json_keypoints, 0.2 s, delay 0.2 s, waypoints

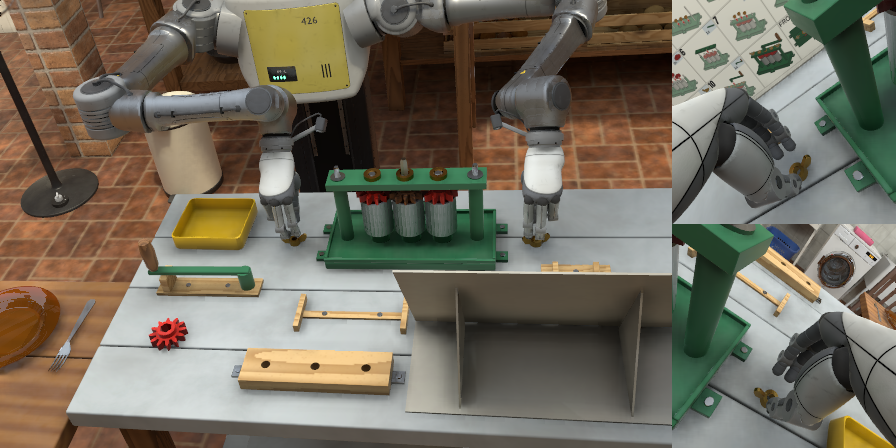R 569 31 50, 0 3 -100, 100 -5 0, 26, tips 15 29 134, 25 71 135, 7 72 135, -11 46 61. L 594 489 46, 0 -1 -100, -100 6 -1, 26, tips 15 -29 134, 26 -71 135, 7 -70 135, -11 -46 62. Camera 1725 368 1006, -76 -17 -63, -10 99 -14
{"right": {"points": [568.7, 26.6, 170.3, 545.8, 32.0, 50.4, 592.0, 29.6, 50.4], "thumb": [15.0, 29.0, 134.1], "index": [25.5, 70.7, 135.0], "middle": [6.7, 72.1, 135.3], "ring": [-11.0, 45.8, 61.0]}, "left": {"points": [593.8, 489.8, 166.1, 571.4, 490.5, 46.0, 617.4, 487.7, 46.2], "thumb": [15.0, -28.5, 133.7], "index": [25.8, -71.3, 135.2], "middle": [6.5, -70.4, 134.6], "ring": [-11.0, -45.8, 61.6]}}

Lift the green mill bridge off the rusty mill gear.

{"right": {"points": [569.0, 28.5, 220.8, 537.5, 44.1, 101.5, 602.8, 40.7, 101.7], "thumb": [13.0, 18.0, 134.1], "index": [25.5, 82.7, 135.0], "middle": [6.6, 83.1, 135.3], "ring": [-11.0, 43.9, 69.0]}, "left": {"points": [593.9, 476.2, 212.8, 560.9, 477.5, 92.6, 628.0, 473.5, 92.9], "thumb": [13.0, -16.5, 133.7], "index": [25.8, -83.3, 135.2], "middle": [6.5, -83.4, 134.6], "ring": [-11.0, -44.8, 67.6]}}
